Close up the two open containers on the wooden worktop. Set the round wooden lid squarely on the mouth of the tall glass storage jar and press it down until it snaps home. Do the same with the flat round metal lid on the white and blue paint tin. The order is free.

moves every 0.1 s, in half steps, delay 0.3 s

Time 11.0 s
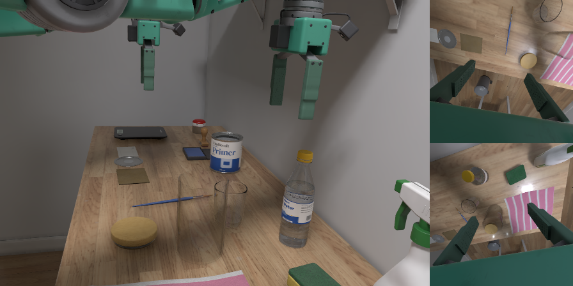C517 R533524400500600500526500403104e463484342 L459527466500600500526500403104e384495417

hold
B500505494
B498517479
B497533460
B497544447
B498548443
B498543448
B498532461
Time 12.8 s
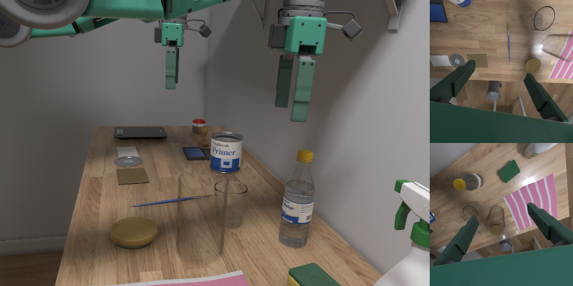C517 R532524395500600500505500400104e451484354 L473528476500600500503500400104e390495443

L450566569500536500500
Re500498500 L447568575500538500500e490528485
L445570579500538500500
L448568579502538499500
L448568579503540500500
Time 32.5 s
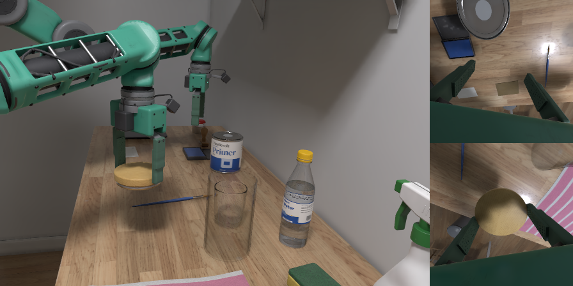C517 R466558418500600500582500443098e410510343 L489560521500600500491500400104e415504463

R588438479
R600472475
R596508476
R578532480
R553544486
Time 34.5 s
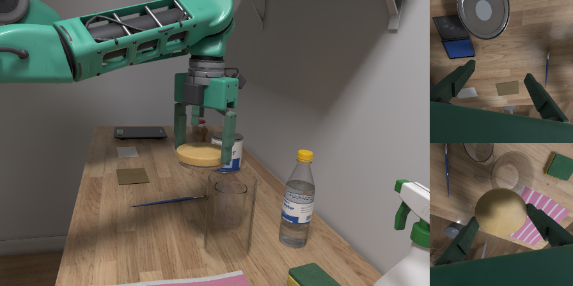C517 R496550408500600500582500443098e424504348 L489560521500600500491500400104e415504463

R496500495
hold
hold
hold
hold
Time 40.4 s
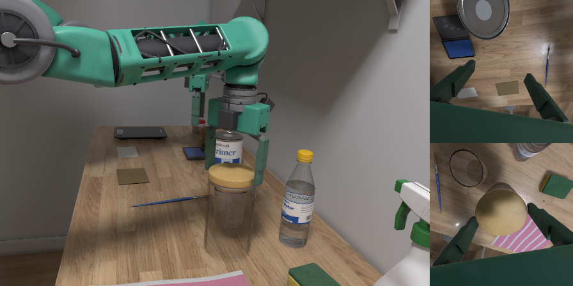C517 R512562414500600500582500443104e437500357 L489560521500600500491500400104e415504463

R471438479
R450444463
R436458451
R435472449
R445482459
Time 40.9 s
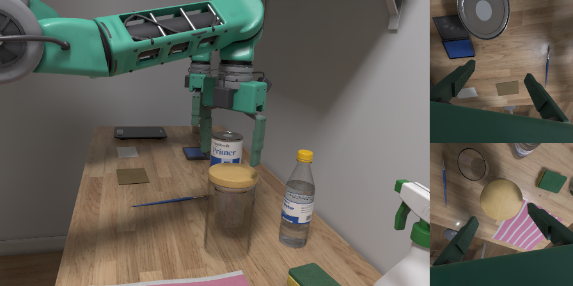C517 R507549410501600500582500443104e433500353 L489560521500600500491500400104e415504463

R462490471
R475496481
R487500490
R495500497
hold
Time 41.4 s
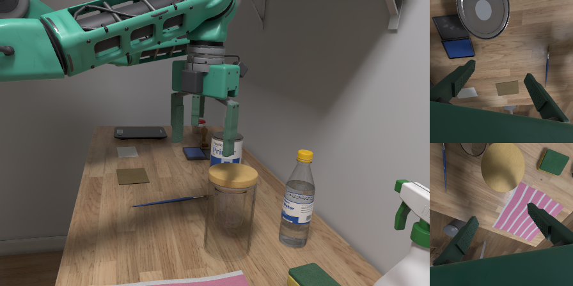C517 R495544401500600500582500443104e422504345 L489560521500600500491500400104e415504463

hold
hold
hold
hold
hold
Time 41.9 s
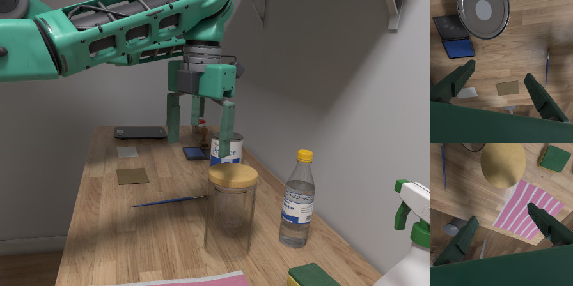C517 R494544400500600500582500443104e422504345 L489560521500600500491500400104e415504463

hold
hold
hold
hold
hold
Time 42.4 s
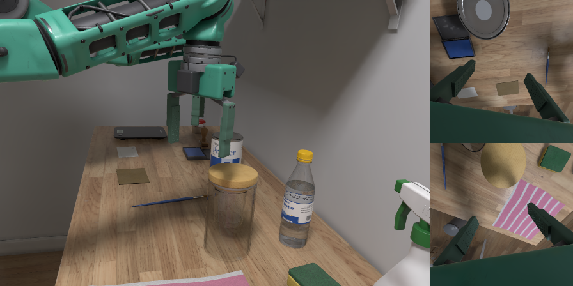C517 R494544400500600500582500443104e422504345 L489560521500600500491500400104e415504463

done
